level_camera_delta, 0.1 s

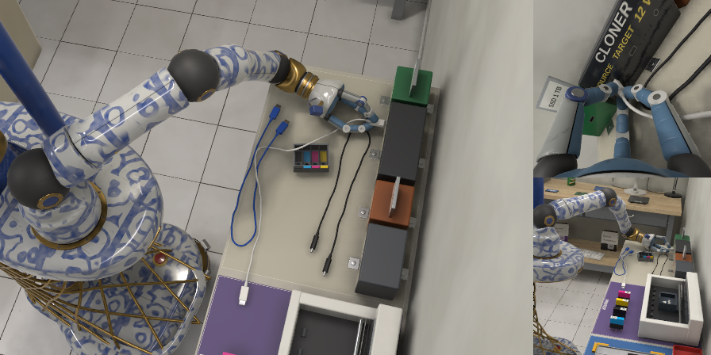R 187 1269 733, 86 19 -48, -21 98 0, 3, tips 0 -14 144, 4 5 144, -6 4 143. Base. Camera 1303, -3 90 43, 100 4 0

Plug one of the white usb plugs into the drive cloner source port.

R506500497500500501522t500525485i473481474m527484475 B500500500
